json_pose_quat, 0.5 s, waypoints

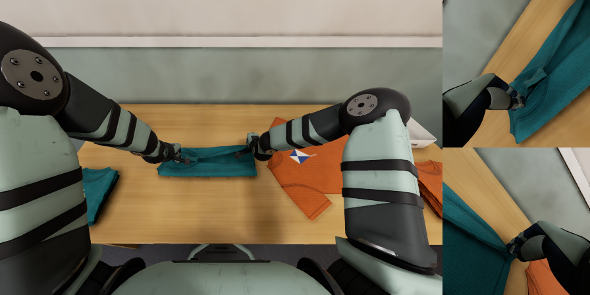R 576 -132 26, 28 0 -96, 96 0 28, 0, tips 11 35 103, 18 38 104, 3 41 106, -11 38 102. L 463 175 69, -5 0 -100, -100 0 5, 0, tips 9 -34 105, 15 -41 105, 2 -44 107, -11 -38 102. Base. Head 0 52. Camera 129 0 584, 61 0 -79, 0 -100 0
{"right": {"position": [0.576, -0.132, 0.026], "rotation": [0.098, 0.701, 0.700, 0.099], "gripper": 0.000, "thumb": [0.011, 0.035, 0.103], "index": [0.018, 0.038, 0.104], "middle": [0.003, 0.041, 0.106], "ring": [-0.011, 0.038, 0.102]}, "left": {"position": [0.463, 0.175, 0.069], "rotation": [0.017, 0.705, -0.709, -0.020], "gripper": 0.000, "thumb": [0.009, -0.034, 0.105], "index": [0.015, -0.041, 0.105], "middle": [0.002, -0.044, 0.107], "ring": [-0.011, -0.038, 0.102]}, "base": [0.000, 0.000, 0.000], "head": [0.000, 0.908]}

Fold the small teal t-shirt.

{"right": {"position": [0.577, -0.133, 0.026], "thumb": [0.020, 0.073, 0.076], "index": [0.014, 0.014, 0.088], "middle": [0.005, 0.026, 0.096], "ring": [-0.011, 0.039, 0.102]}, "left": {"position": [0.513, 0.173, 0.103], "rotation": [0.012, 0.705, -0.709, -0.015], "thumb": [0.015, -0.056, 0.097], "index": [0.017, -0.031, 0.101], "middle": [0.004, -0.035, 0.102], "ring": [-0.010, -0.039, 0.102]}}
